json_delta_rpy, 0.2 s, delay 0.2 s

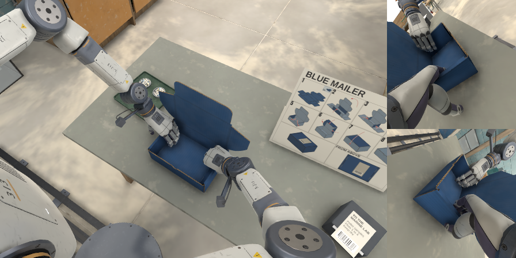R 544 -132 816, 37 5 -93, -14 99 0, 20, tips 16 29 124, 21 65 125, 4 64 125, -12 61 121, -27 60 109. L 493 103 800, 2 7 -100, -17 98 6, 75, tips 15 -2 124, 21 -92 125, 4 -92 125, -12 -92 121, -28 -93 107. Base. Camera 227 -311 1656, 38 35 -86, 67 -74 -1

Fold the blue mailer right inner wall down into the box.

{"right": {"position": {"x": 0.2, "y": 0.2, "z": 0.5}, "grip": 0.05, "thumb": {"thumb_x": 0.3, "thumb_y": 3.1, "thumb_z": -1.4}, "index": {"index_x": 0.3, "index_y": -1.4, "index_z": -0.3}, "middle": {"middle_x": 0.2, "middle_y": -1.1, "middle_z": -0.2}}, "left": {"little": {"little_x": 0.1, "little_y": -3.0, "little_z": -1.0}}}
